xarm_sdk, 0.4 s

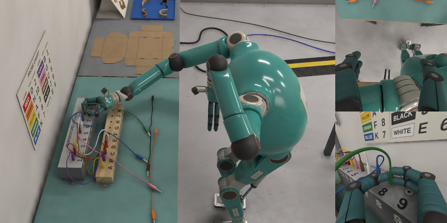R 796 52 114, 80 60 2, 60 -80 2, 2, tips 0 -11 130, 12 8 132, -12 9 131. L 222 290 350, 0 0 -100, 0 -100 0, 126, tips 0 75 145, 12 -74 147, -12 -74 147. Base. Camera 347 1452 1449, 3 -73 -69, -100 -4 0
right.set_servo_cartesian([796.0, 51.8, 113.7, 38.7, -88.2, 178.2])
right.set_gripper_position(14)
right.move_thumb(0.0, -10.7, 130.1)
right.move_index(11.5, 7.6, 131.8)
right.move_middle(-11.5, 9.3, 131.5)
left.set_servo_cartesian([222.4, 290.3, 349.7, 179.7, 0.2, 0.0])
left.set_gripper_position(850)
left.move_thumb(0.0, 75.1, 145.4)
left.move_index(11.5, -74.1, 146.5)
left.move_middle(-11.5, -74.1, 146.5)
base.move(0.0, 0.0, 0.0)

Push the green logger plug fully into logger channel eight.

right.set_servo_cartesian([794.9, 52.4, 113.6, 52.9, -88.9, 164.0])
right.set_gripper_position(167)
right.move_thumb(0.0, -22.1, 130.1)
right.move_index(11.5, 21.7, 130.6)
right.move_middle(-11.5, 21.3, 130.5)
left.set_servo_cartesian([223.9, 290.8, 349.6, 179.7, 0.2, 0.0])
base.move(0.0, 0.1, 0.0)
